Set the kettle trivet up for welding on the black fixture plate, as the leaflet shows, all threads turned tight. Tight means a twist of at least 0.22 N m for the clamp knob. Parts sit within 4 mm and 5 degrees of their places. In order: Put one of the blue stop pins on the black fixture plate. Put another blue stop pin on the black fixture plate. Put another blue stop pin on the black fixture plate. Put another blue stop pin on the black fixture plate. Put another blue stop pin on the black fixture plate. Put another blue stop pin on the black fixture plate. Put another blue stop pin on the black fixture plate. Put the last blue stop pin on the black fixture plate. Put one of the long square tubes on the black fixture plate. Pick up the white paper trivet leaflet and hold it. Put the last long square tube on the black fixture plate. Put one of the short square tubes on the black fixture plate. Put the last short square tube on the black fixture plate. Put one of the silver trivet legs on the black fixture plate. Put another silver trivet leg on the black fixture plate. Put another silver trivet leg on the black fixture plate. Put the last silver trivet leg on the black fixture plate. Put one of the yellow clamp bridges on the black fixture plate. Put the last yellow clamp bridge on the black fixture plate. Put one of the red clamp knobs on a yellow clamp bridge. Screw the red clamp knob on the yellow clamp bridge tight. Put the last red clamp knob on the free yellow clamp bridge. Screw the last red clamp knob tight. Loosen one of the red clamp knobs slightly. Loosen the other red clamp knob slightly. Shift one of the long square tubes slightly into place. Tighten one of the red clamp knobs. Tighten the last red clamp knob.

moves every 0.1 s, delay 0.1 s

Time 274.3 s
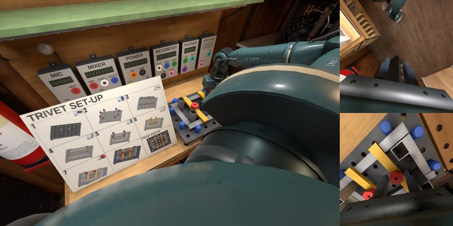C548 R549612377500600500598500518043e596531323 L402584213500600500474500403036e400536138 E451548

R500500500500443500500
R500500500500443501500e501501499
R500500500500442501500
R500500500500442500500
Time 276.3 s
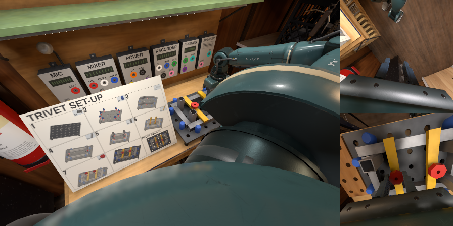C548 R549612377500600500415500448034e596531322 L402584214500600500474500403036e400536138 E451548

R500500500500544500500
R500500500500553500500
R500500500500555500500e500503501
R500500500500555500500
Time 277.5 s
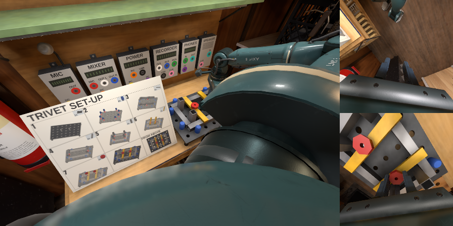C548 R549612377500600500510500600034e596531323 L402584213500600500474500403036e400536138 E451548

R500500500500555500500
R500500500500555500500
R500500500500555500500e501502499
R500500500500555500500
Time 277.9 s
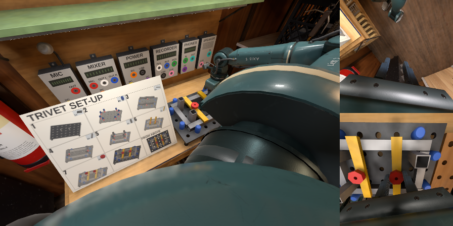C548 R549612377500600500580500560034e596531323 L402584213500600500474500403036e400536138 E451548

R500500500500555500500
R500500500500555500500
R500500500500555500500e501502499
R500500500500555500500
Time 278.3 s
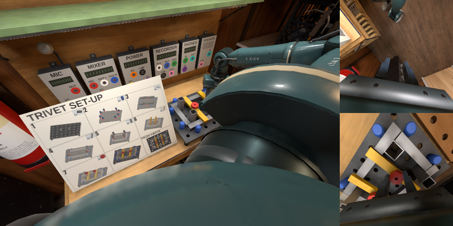C548 R549612377500600500595500470034e596531322 L402584213500600500474500403036e400536138 E451548

R500500500500555500500
R500500500500555500500
R500500500500555500500e500503501
R500500500500555500500
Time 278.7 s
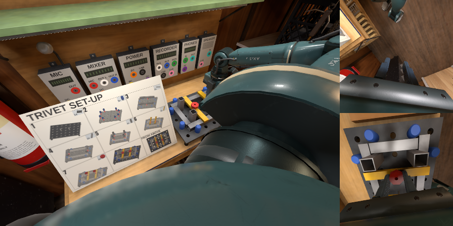C548 R550612377500600500542500409034e596531322 L402584214500600500474500403036e400535138 E451548

R500500500500555500500
R500500500500555500500
R500500500500551500500
R500500500500531500500e500503500
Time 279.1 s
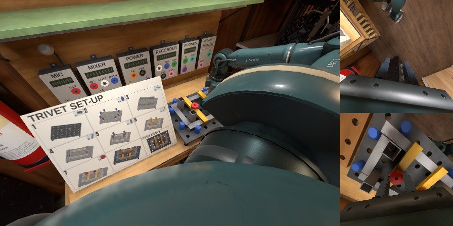C548 R550613377500600500461500408034e596531323 L402584214500600500474500403036e400536138 E451548

R500500500500511500500
hold
hold
hold
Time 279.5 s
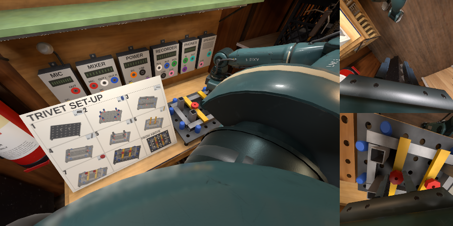C548 R549612377500600500445500417034e596532322 L402584213500600500474500403036e400536138 E451548

R500500500500500500510
R500500500500500500509
hold
hold
R500500500500487500500
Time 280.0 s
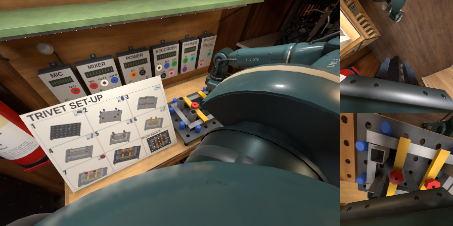C548 R549612377500600500445500417043e596531322 L402584213500600500474500403036e400536138 E451548

R500500500500464500500
R500500500500448500500
R500500500500444500500e501501499
R499500500500444500500
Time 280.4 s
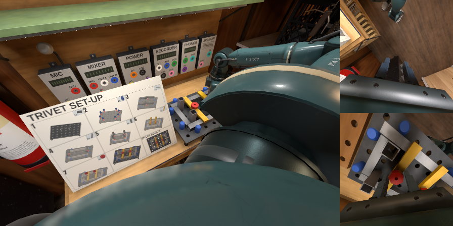C548 R550612377500600500499500400043e596531322 L402584213500600500474500403036e400536138 E451548

R500500500500443500500
R500500500500443500500
R500500500500443500500e501502499
R500500500500443500500
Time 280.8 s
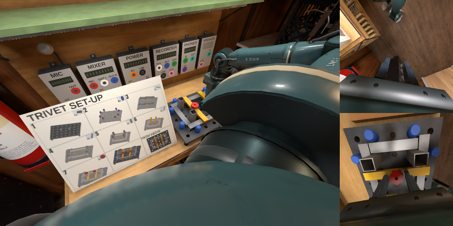C548 R549612377500600500575500434043e596531323 L402584213500600500474500403036e400536138 E451548

R500500500500443500500
R500500500500443500500
R500500500500443500500e501502499
R500500500500444500500
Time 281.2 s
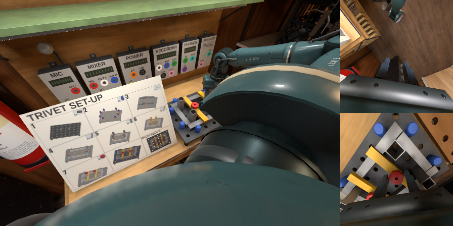C548 R549612377500600500599500515043e596531323 L402584213500600500474500403036e400536138 E451548

R500500500500444500500
R500500500500443500500
R500500500500443500500e501501499
R500500500500443500500
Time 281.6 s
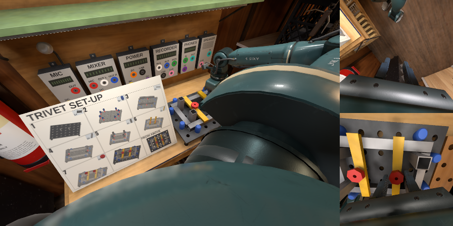C548 R549612377500600500553500585043e596531323 L402583213500600500474500403036e400536138 E451548

R500500500500443500500
R500500500500452500500
R500500500500466500500
R500500500500480500460
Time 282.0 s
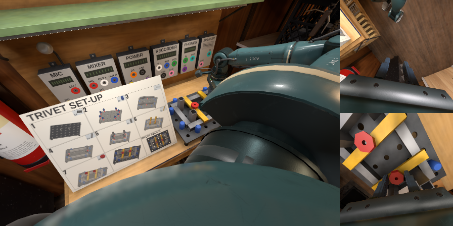C548 R549612377500600500479500598043e596530323 L402584214500600500474500403036e400536138 E451548

R500500500500492500460
R500500500500499500460
hold
hold
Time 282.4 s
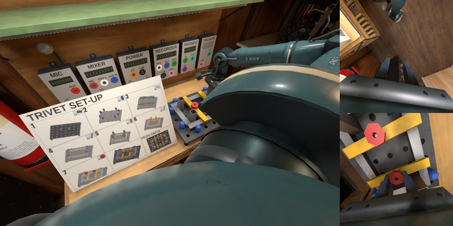C548 R549612377500600501468500595034e596530323 L402584213500600500474500403036e400536138 E451548

hold
R500500500499513500500e500504501
R500500500499535500500
R500500500500549500500
R500500500500554500500
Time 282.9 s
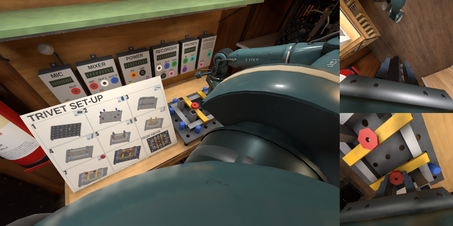C548 R549613377500600500502500600034e595531323 L402584214500600500474500403036e400536138 E451548

R500500500500555500500e501502499
R500500500500555500500
R500500500500555500500
R500500500500555500500
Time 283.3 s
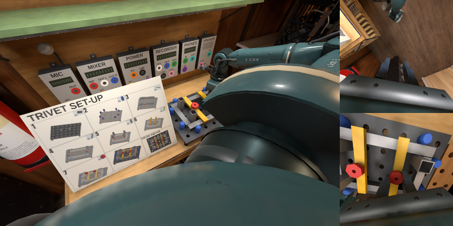C548 R549613377500600500568500573034e596531323 L402584213500600500474500403036e400536138 E451548

R500500500500555500500e501502499
R500500500500555500500
R500500500500555500500
R500500500500555500500
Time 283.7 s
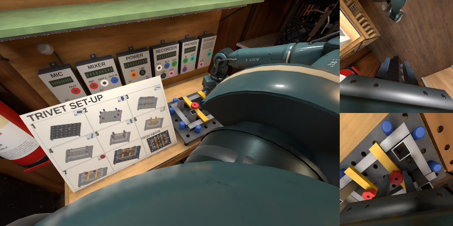C548 R549613377500600500599500488034e596531322 L402584213500600500474500403036e400536138 E451548

R500500500500555500500e501502499
R500500500500554500500
R500500500500547500500
R499500500500534500500
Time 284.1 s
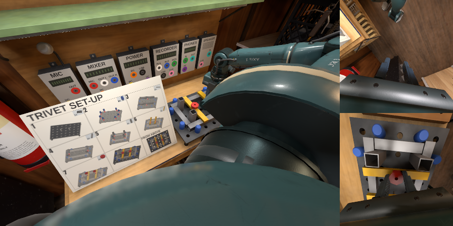C548 R549612377500600500560501420034e596531322 L402584213500600500474500403036e400536138 E451548

R499500500500520500500
R499500500499509500500
hold
hold
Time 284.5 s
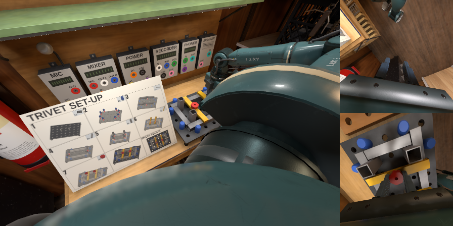C548 R549612377500600500539500408034e595531323 L402584214500600500474500403036e400536138 E451548

hold
hold
R500500500500501500516
hold
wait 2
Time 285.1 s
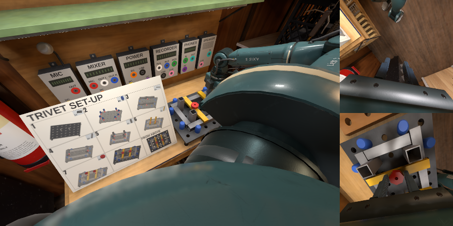C548 R549612377500600500538500408046e596531323 L402584213500600500474500403036e400536138 E451548

R500498500
R500493500
R500487500
R500483500
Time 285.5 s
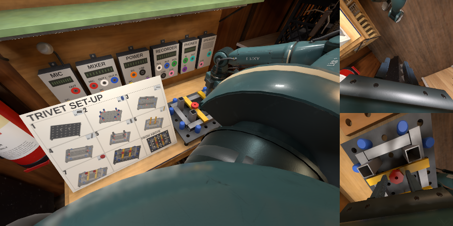C548 R549611377500600500538500407049e596531322 L402584213500600500474500403036e400536138 E451548

R499480500500496500500e503503496
R497477499500488500500
R495476498500479500500
R493474498500472500500
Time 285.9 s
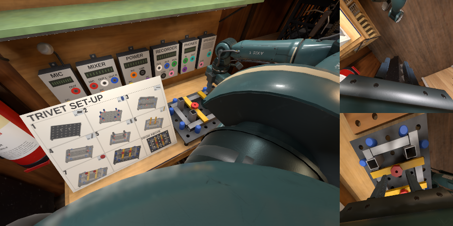C548 R549602376500600500546500411049e597531320 L402584214500600500474500403036e400536138 E451548

R492473499500467500500
R492473498500464500500
R491474498500462500500e498503503
R491474498500462500500e497505505
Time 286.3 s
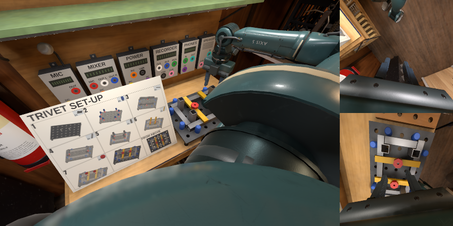C548 R546591376500600500582501443049e597531320 L402584213500600500474500403036e400536138 E451548

R491476498500463500500e497504505
R492478498500466500500
R493482498499470500500
R494485498500475500500
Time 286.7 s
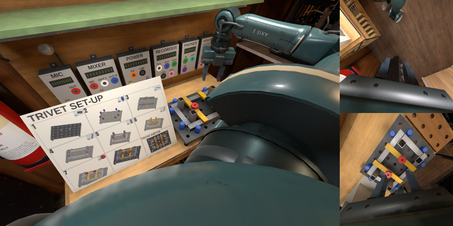C548 R541579375500600500600500500049e596532323 L402584214500600500474500403036e400536138 E451548

R496490499500484500500
R498496500500493500500
hold
hold
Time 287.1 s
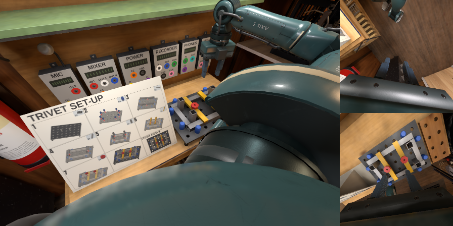C548 R540575374500600500598500521049e595532323 L402584214500600500474500403036e400536138 E451548

hold
hold
R504512500
R508526502
R511535503
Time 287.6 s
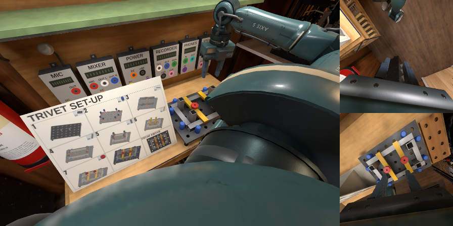C548 R541579374500600500598500521049e596532322 L402584214500600500474500403036e401536138 E451548

R512540503
R513542503e502501497
R513541503e502503497
R511535503
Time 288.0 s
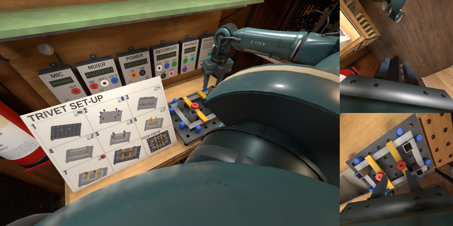C548 R546595376500600500598500521049e597531321 L402584214500600500474500403036e400536138 E451548

R509528502
R505516501
hold
hold
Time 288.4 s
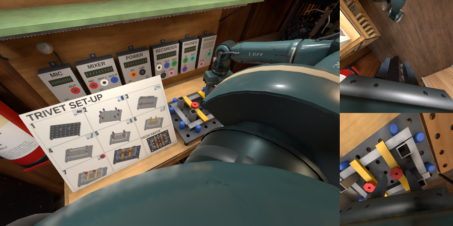C548 R550606376500600500598500521049e597531321 L402583213500600500474500403036e400536138 E451548

hold
hold
R500504500
R500509500
R500512500
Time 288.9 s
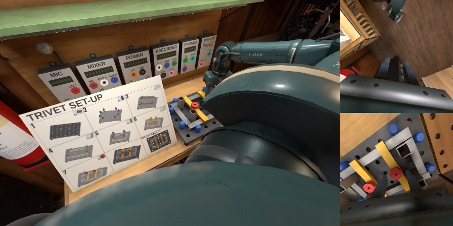C548 R550607377500600500598500521049e597531321 L402583213500600500474500403036e400536138 E451548

R500512500
R500509499
R499504500500500500460
R499501500500500500460
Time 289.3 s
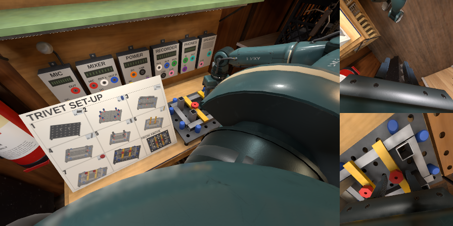C548 R550612376500600500598500520049e596531322 L402583213500600500474500403036e400536138 E451548

R500500500500500500460
R500500500500500500464
R500500500500498500500
R500500500500490500500
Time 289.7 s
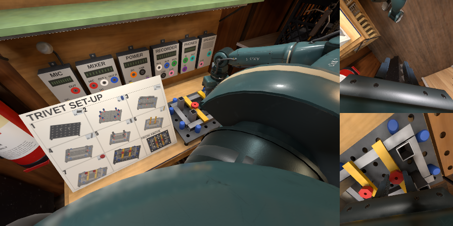C548 R549612376500600500598500520035e596531322 L402583213500600500474500403036e400536138 E451548

R500500500500479500500
R500500500500465500500
R500500500500455500500e500503501
R500500500500450500500
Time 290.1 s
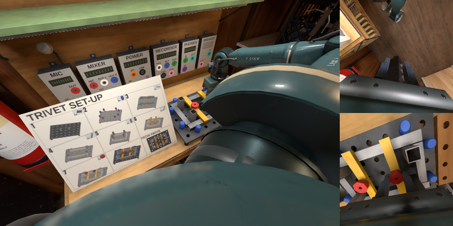C548 R550612376500600500587500549034e596531322 L402583213500600500474500403036e400536138 E451548

R500500500500449500500
R499500500500449500500
R499500500500451500500
R499500500500462500500e500501500
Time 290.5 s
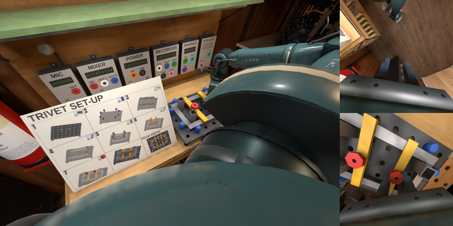C548 R550613377500600500529500596033e596531322 L402584214500600500474500403036e400536138 E451548

R499500500500474500500
R499500499500486500500
hold
hold
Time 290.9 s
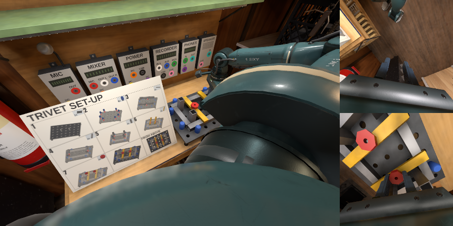C548 R549612377500600500487500599033e596531322 L402584213500600500474500403036e400536138 E451548

hold
hold
R499500499500501500516
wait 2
R501500500500500500500
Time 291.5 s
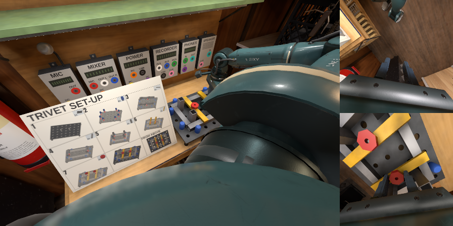C548 R549612376500600500486500599048e596531322 L402584214500600500474500403036e400536138 E451548

hold
hold
R500498500
R500493500
